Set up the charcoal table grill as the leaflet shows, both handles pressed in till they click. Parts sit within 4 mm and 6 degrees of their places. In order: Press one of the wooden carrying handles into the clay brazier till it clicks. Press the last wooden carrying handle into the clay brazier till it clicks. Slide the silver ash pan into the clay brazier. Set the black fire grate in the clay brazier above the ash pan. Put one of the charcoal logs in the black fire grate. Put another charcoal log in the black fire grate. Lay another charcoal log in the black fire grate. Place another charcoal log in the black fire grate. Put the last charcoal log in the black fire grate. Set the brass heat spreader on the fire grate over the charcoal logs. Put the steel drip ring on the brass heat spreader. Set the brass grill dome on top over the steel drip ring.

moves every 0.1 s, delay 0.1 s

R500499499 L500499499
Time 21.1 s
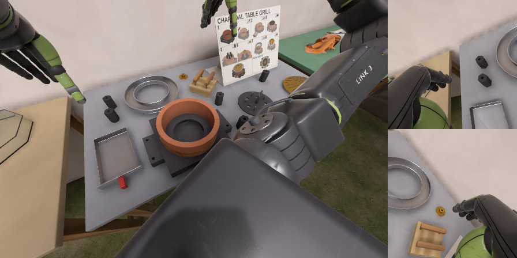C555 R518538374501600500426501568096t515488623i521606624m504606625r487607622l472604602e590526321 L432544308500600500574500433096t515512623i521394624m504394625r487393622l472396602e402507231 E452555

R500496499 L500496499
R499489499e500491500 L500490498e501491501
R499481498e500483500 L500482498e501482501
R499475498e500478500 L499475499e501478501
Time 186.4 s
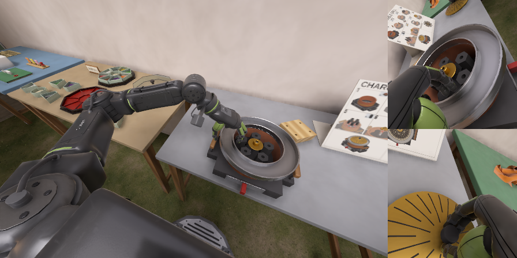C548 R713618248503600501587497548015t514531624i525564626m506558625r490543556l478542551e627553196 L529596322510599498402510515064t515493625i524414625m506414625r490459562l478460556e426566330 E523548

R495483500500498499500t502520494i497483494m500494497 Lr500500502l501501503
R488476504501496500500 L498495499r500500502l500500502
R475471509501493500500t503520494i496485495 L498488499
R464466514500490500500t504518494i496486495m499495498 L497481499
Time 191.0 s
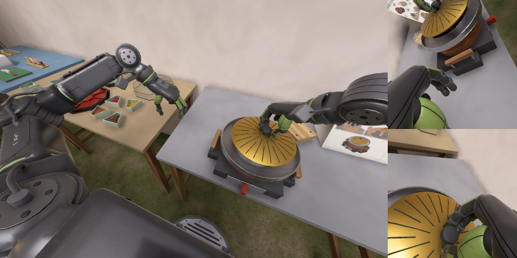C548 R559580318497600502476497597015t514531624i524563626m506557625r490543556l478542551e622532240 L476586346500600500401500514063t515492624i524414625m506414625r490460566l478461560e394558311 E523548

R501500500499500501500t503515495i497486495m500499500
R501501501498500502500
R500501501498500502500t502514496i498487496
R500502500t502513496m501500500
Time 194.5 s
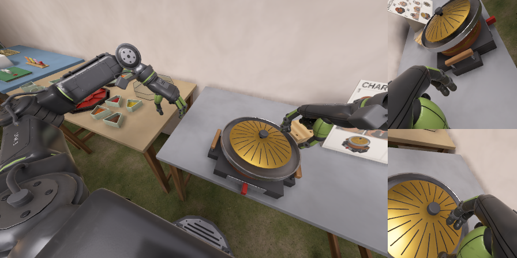C548 R575574303497600500476499597043t515518624i524576626m507575625r490540566l479539560e628537218 L476586346500600500401500514063t515492624i524414625m506414625r490460566l478461560e394558311 E523548

R536512462
R535513463500499499500
R535513463
R535513463500500499500
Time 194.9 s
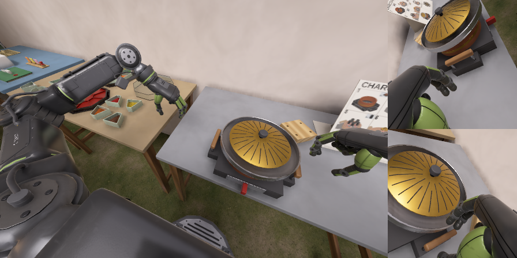C548 R591580286498600500476499597043t515518624i524576626m507575625r490540566l479539560e627548194 L476586346500600500401500514063t515492624i524414625m506414625r490460566l478461560e394558312 E523548

R535512463500500498500
R533510465
R531509468e483517465
R523506476e487515477
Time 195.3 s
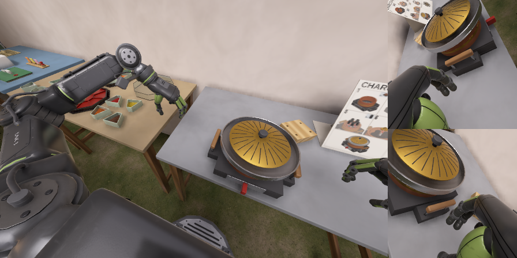C548 R606585271499600500476499597043t515518624i524576626m507575625r490540566l479539560e620556175 L476586347500600500401500514063t515492624i524414625m506414625r490460566l478461560e394558312 E523548

R515502484500500499500
R507500493
hold
hold
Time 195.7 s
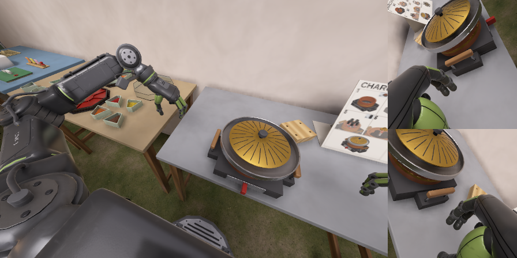C548 R610586266500600501476499597043t515518624i524576626m507575625r490540566l479539560e618559171 L476586347500600500401500514063t515492624i524414625m506414625r490460566l478461560e394558312 E523548

hold
hold
hold
hold
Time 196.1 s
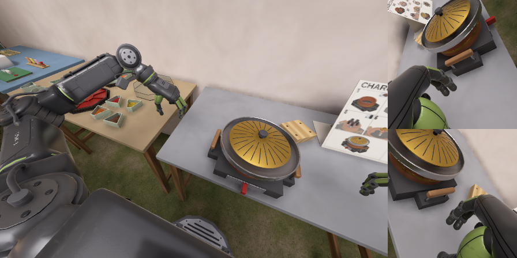C548 R610586266500600500476500597043t515518624i524576626m507575625r490540566l479539560e618559171 L476586346500600500401500514063t515492624i524414625m506414625r490460566l478461560e394558312 E523548

hold
hold
hold
hold
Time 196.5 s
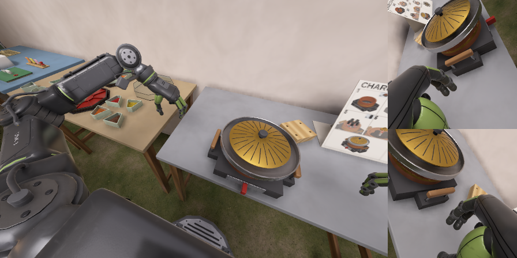C548 R610586266500600500476500597043t515518624i524576626m507575625r490540566l479539560e618559171 L476586347500600500401500514063t515492624i524414625m506414625r490460566l478461560e394558312 E523548

done
